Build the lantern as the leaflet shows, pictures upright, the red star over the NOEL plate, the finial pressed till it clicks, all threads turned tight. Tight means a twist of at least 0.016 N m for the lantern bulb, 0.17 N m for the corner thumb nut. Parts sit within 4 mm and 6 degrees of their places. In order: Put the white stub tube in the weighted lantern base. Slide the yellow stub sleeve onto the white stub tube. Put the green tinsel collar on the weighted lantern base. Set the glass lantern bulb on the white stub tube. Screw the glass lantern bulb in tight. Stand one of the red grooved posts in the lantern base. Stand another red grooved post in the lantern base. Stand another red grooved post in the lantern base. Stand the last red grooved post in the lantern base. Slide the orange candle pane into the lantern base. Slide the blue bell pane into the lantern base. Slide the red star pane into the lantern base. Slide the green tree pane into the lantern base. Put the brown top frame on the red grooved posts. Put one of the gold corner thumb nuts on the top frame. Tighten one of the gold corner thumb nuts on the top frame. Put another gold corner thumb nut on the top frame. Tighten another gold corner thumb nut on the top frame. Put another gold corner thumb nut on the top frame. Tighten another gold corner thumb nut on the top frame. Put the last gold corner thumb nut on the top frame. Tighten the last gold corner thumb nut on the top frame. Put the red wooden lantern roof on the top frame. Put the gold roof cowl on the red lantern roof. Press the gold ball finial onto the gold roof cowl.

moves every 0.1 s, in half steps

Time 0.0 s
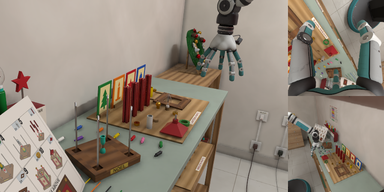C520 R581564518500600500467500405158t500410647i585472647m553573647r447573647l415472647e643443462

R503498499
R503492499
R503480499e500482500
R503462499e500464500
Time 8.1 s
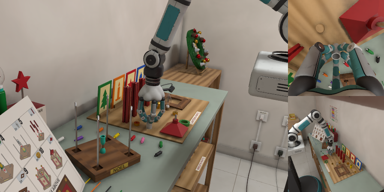C520 R515616510500600500458499409022t500481647i518494647m511515647r489515647l482494647e555460493

Rt500505498i492503496m495493496r505494496l508503496
Rt500506497i491503495m494492495r506492495l509503495
R502494501t500506497r505493496
R503474502
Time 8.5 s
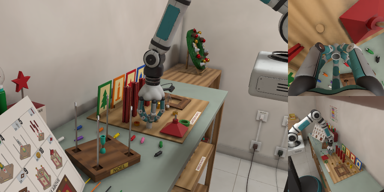C520 R515615510500600500458500409020t500482646i517495646m511514646r489514646l483495646e555460493

R502450497m495494496
R491428480t500503499i495501498m497496498r503496498l505501498
R475418459
R458422435t500504498i494502497r504496498
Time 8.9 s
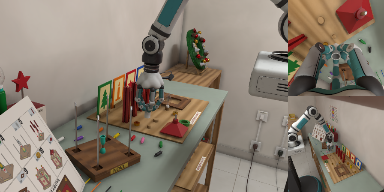C520 R511600504499600500458500409021t500481647i517494647m511514646r489514646l483494646e561451488

R446430416t500505497i493502496m496495497r504495497l506502497
R441432408t500506497i492503496m495494496r505495497l507503496
R441430408m495493496r505494496l508503496
R445426410500498500500i492502496
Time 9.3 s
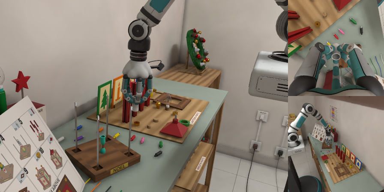C520 R498585484500600500459500409020t500482646i517495646m511514646r489514646l483495646e564445476

R443424412
R442430411
R441444408497498501500
R439486407
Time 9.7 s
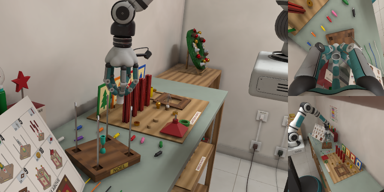C520 R485572465499600500460500408020t500482646i517495646m511514646r489514646l483495646e564444466

R441532408
R451572423
R465588446i493502497m495494497r504495497l506501497
R484580472i492502496m495494496r505494496l507502496
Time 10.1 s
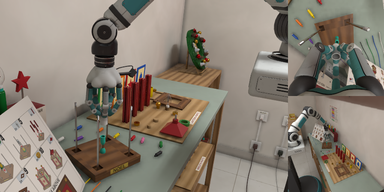C520 R475588450500600500460500408020t500482646i517494646m511514646r489514646l483495646e553456458

R498560492
R502530501
Rt500505497i493502496r504496497l506501497
R503500502t500504498i495502497m497496497r503497498l504501498
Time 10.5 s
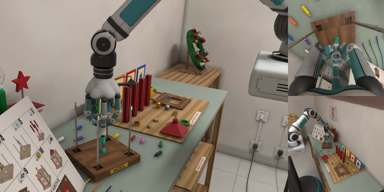C520 R474593450500600500460500408020t500482646i517494646m511514646r489514646l483494646e549461458

hold
hold
hold
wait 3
R504502500
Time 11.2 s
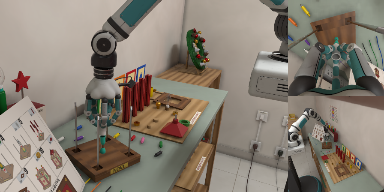C520 R474594450499600500460500408020t500482646i517495646m511515646r489514646l483494646e549461458

R505508499
R504508500
R503504502
R502504501
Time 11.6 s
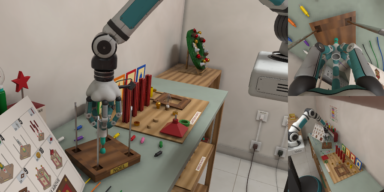C520 R475596450500600500460500408020t500482646i517495646m511515646r489514646l483494646e549462458

R503508499
hold
R503500502
hold
